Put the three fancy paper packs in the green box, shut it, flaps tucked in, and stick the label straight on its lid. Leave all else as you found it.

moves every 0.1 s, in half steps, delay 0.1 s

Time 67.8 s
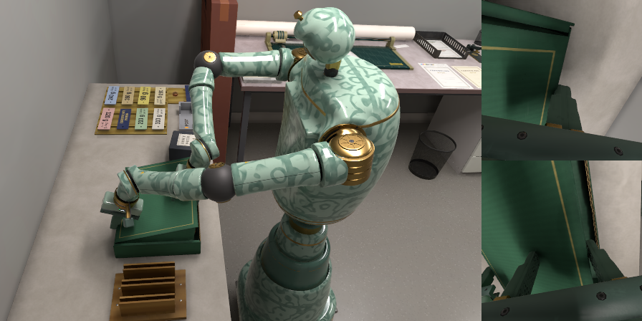C540 R480732473474596497596527512066e490641537 L426741449464593502407464488000e506659421

R496516499500500498500
hold
hold
R498500500499500494500
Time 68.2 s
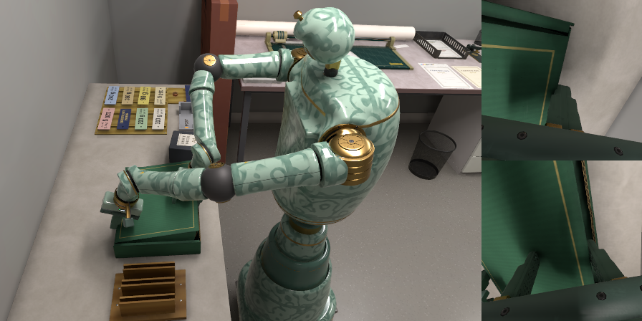C540 R480734473473596497595527512066e490644537 L426741449464593502407464488000e506659421

R502494500500500488508
R510490501501500480500
R518488502501500478514
R522492501503500478500
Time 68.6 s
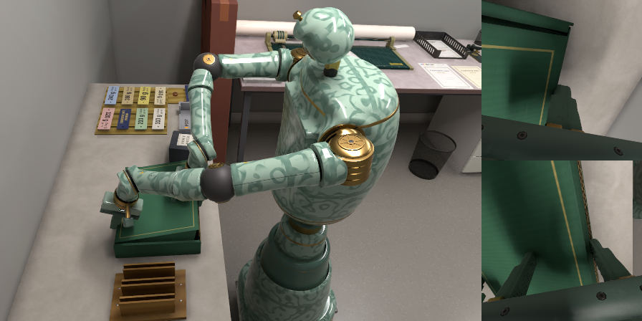C540 R481733473482598498598518513087e490643538 L426741449464593503407465488000e506659421

R524502501502500482500
R516518502501500490500 L504500503500500498500
R510534501501500494500
R506542501e503526492 L502500502
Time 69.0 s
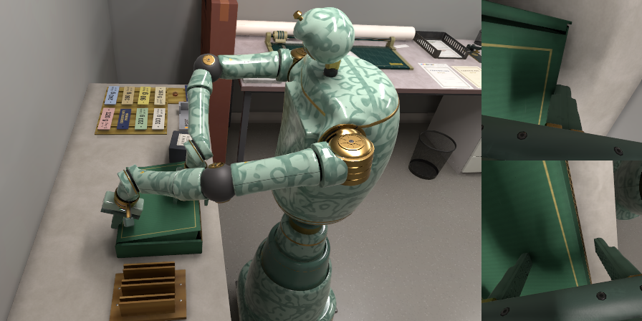C540 R485734474492600499599509513088e490645538 L426741450465594503407466488000e506659421

R502536500e503520492
R502524500
R500514502
hold
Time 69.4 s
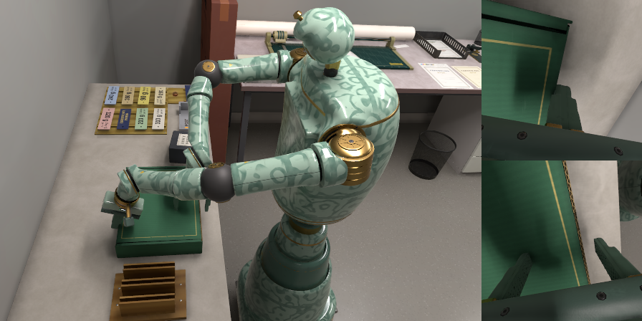C540 R485741474493600499599507513088e490649537 L426741450465594503407466488000e506659421

hold
R502488500 L504486501
R503470504500500500495 L508472499e496468481
R504460519499500508500 L516456500500500498500
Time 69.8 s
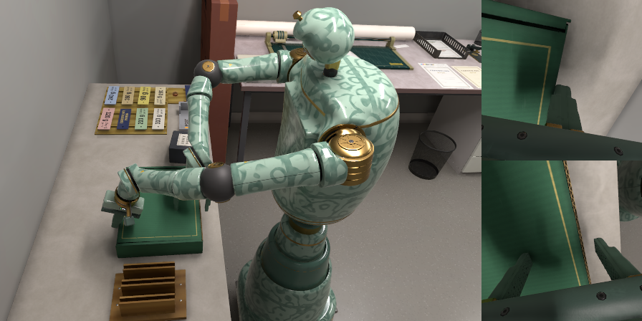C540 R485738474493600499599507513086e490647538 L427738450465594503407466488000e506656419

R503462537498500518488 L526450503501500496500
R498476558496500528500 L541456513503502492500
R496488574498500534491 L553468523506502489500
R498494580497500538500 L563476530508502487500
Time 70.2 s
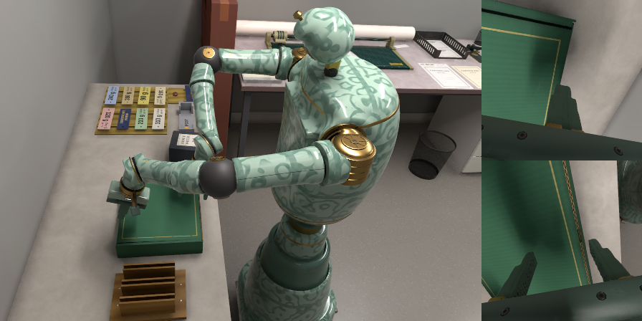C540 R485733485474597497596526513065e489639547 L435729453470595505405470488000e506647412

R498494580497500538492 L566480533508502485500e505468478
R498492578497500538500e502522565 L567482531508500485500
R498492578497500538491e506550581 L559484528506500487500
R498492580495502538500e514566591 L538488519503502490500
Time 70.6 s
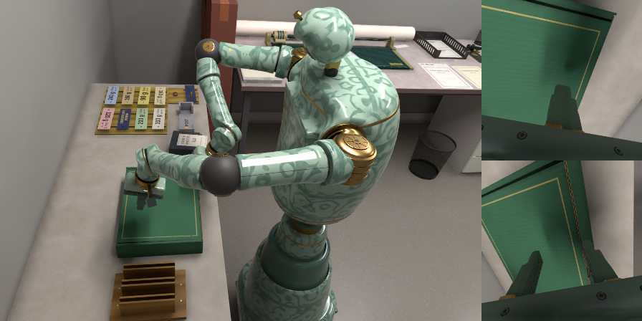C540 R484731502448585493585552511048e489643561 L448725459478597511403480487000e507640408

R498492580495500538491e526574596 L519494511503502494500
R498492578497500540500e536576597 L508498503
R500492581497502540494e550576597 L504500501
R506494579499502540500e560574595
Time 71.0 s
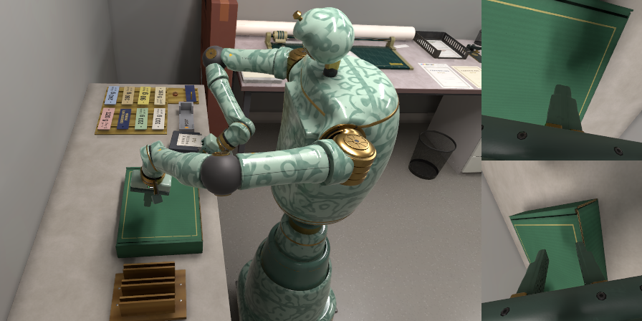C540 R484729519427567490567574508033e496658582 L450725460481597512402482488000e507640407

R510498580499504538497e569568588
R516504579499504538500e576564579
R520506575499506540500e580560569
R527510574499508538500e579554557
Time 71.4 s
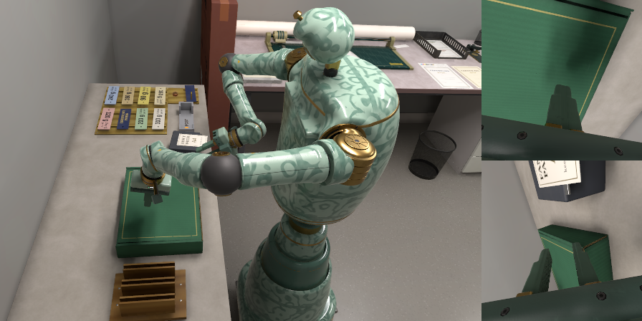C540 R487729535411544491544590504030e512671599 L450725461481597512402482488000e507640407

R531514573499510538500e581552547
R535514571499510538500e582548539
R535514569501508538500e573540530
R526516566500506534500e552526517
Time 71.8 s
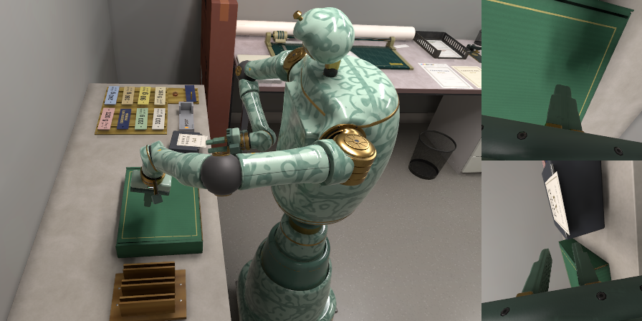C540 R493731548402521497521598501030e525679606 L450725461481597512402482488000e507640407

R510520562500506530500
R498520548499504522500
R492516533500502514500
R494508517
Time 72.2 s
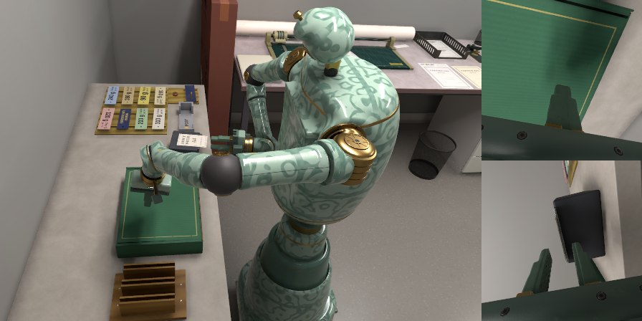C540 R495735560400501500501600500030e534683609 L450725461481597512402482488000e507640408

hold
R500498500500500500500
hold
hold
R494500499
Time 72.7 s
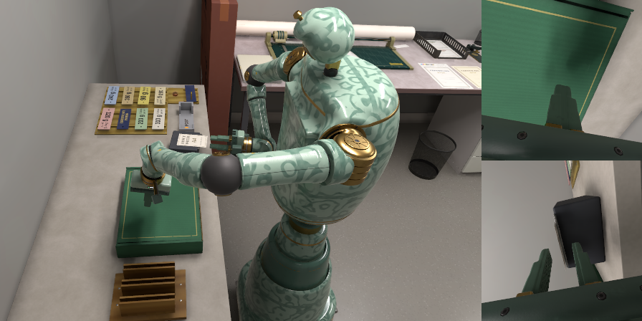C540 R494736561400500500500600500030e534683609 L450725461481597512402482488000e507640408

R486498498
R476496497
R472496496
R474498497
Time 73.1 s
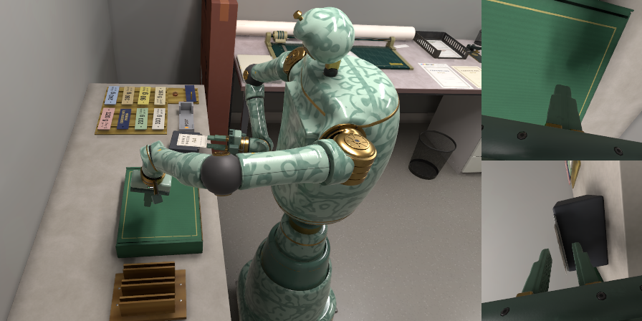C540 R490735561400500500500600500030e533683609 L450725461481597512402482488000e507640408

R482500498
R492498499
hold
hold
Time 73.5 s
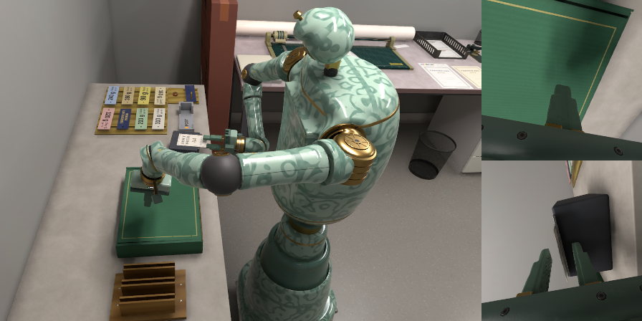C540 R487735560400500500500600500030e531682608 L450725461481597512402482488000e507640408

R500500500500500500470
hold
hold
hold
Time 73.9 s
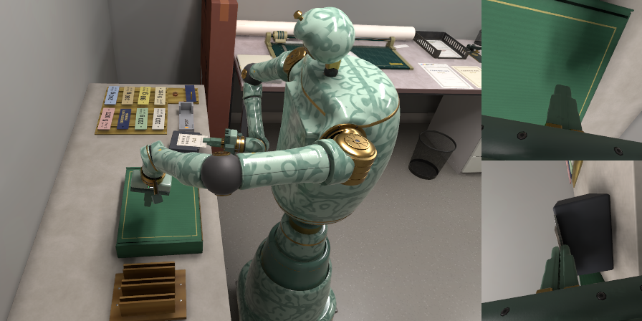C540 R487735560400499500499600500000e531682608 L450725461481597512402482488000e507640408

hold
hold
R506490499501500496500e494490503
R511476495501500494500
R512462485501498492500
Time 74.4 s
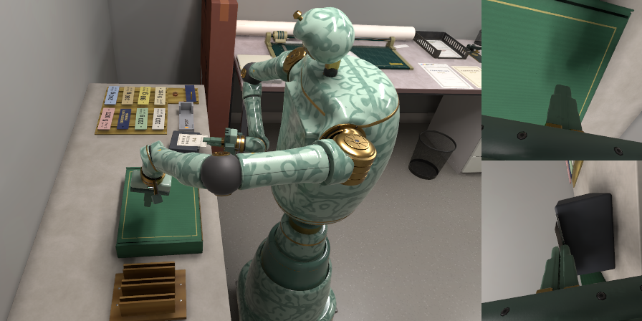C540 R488733560400502500502600500000e530680609 L450725461481597512402483488000e507640408

R503454474501496492500
R480462455501492494500
R456474436501488494500
R444484422501486494500
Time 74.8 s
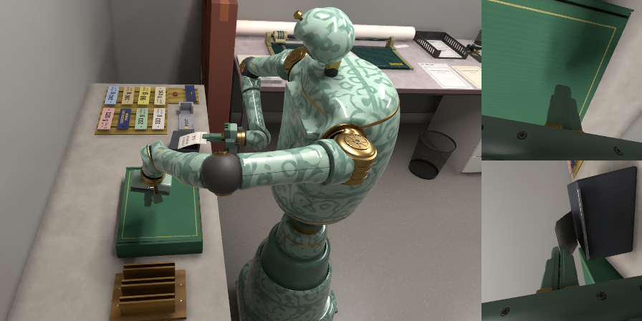C540 R486726553400506496506600501000e528676610 L450725461481597512402482488000e507640408

R442488416501486494500
R453492413499490496500
R466494409499492496500
R478498402501494496500
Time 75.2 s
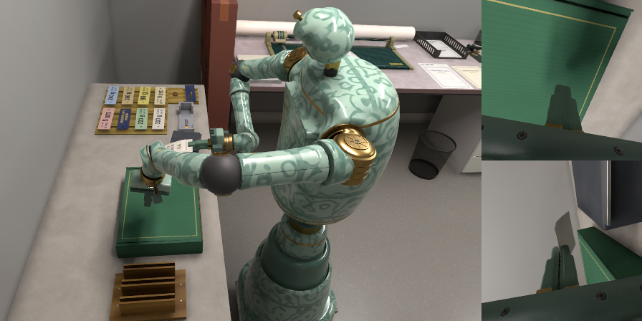C540 R474724535401510487510600501000e518677602 L450725461481597512402482488000e507640408

R489500398501496496500
R497502397501498494500e472538422
R499500397e475536416
R501500397501500496500e481536413
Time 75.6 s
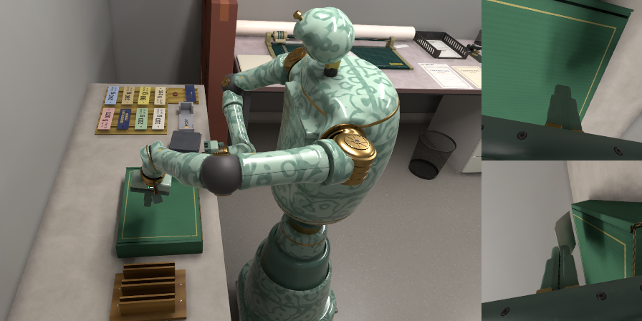C540 R472724510402513485513599502000e510686582 L450725461481597512402482488000e507640408

R501502397501500496500e487534412
R501502397501500496500e492530410
R501502401501500496500e495524413
R500500419501498496500e499514429
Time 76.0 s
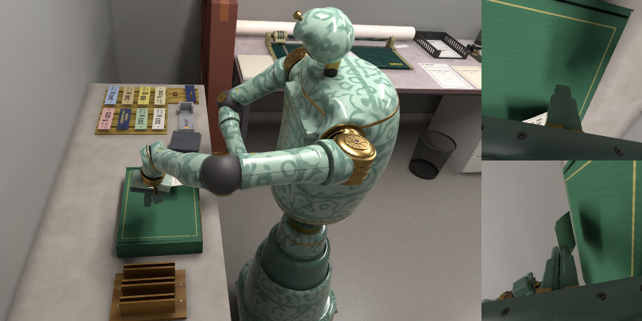C540 R472724491402516486515599502000e509692568 L450725461481597512402482488000e507640408

R501500444e500506452
R501500474e499502476
R501500492
hold
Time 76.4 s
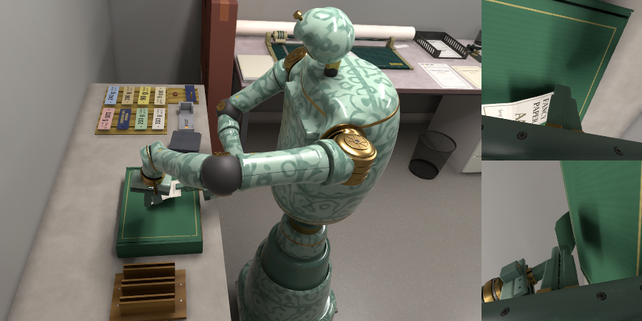C540 R472725480403517485517599503000e509694556 L450725461481597512402482488000e507640408

hold
R500508502500500498500 L503502508498498498500
R498518502501500494500 L506506517497498496500
R496528501501500490500 L508512529493498491500
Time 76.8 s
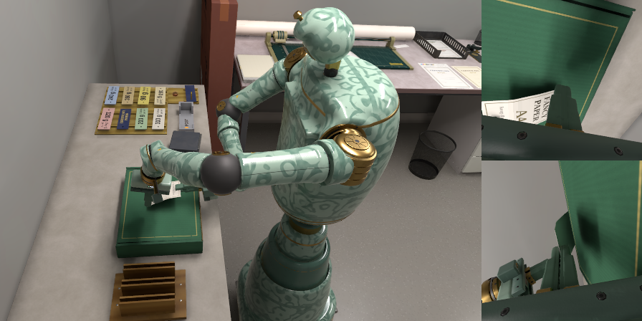C540 R471726480403519485519598503000e509694556 L451726462483598511402484487000e506640410

R494536501502500488500 L509514536491498489500
R494538501502500482500 L511516542491498489500
R494534499503500478500e490490499 L511516542493498489500
R496522499503500480500e490488499 L511516540493498489500
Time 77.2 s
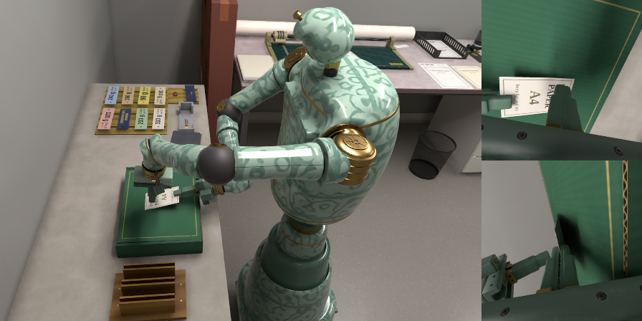C540 R470733481405529485529596505000e509694556 L453729470490599505401491486000e504643418

R500514500502500486500e494492499 L509516536491498489500
R500506500501500492500 L510518530493498491500
L511520522497498496500
L509522511498500498500
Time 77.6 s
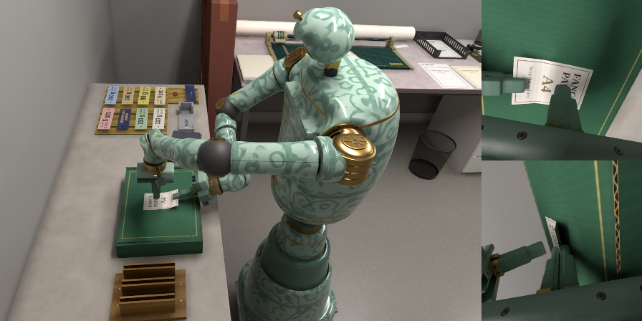C540 R470736481408537486537593506000e507692555 L455733477498600501401498485000e504647430

L507522505
L506520501
L504520501
L500516500
